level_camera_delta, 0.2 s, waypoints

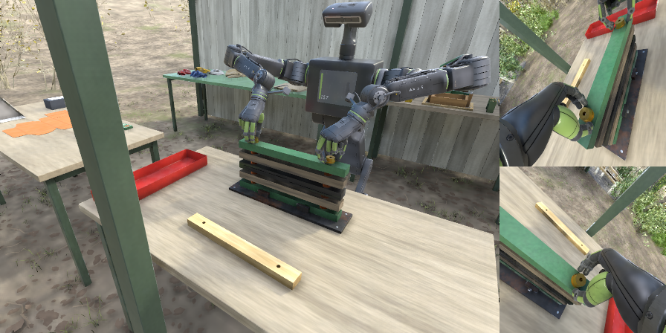R 17 385 1000, 0 100 1, -48 1 -88, 37, tips 15 21 124, 24 72 125, 7 73 125, -10 40 66, -21 39 60. L 262 384 823, 0 100 0, 98 0 21, 36, tips 15 -22 124, 24 -73 125, 6 -73 125, -10 -40 66, -21 -39 59. Base. Camera 1399, 0 45 89, 100 0 0

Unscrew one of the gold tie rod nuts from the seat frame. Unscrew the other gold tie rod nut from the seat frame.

R501499499500534500500t500500500i500501500r500500500l500500499 L501501500500534500501t500500500i500500500m500499500r500500500l500500500 B500500500
